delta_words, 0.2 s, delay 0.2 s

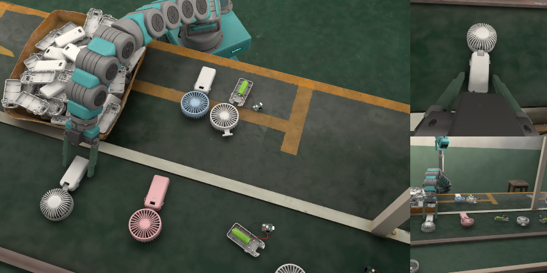R -357 1151 499, -23 82 -53, -92 0 40, 66. Camera 1922, -1 89 46, 100 1 0

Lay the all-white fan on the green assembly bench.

R right 1 down 1 close 31
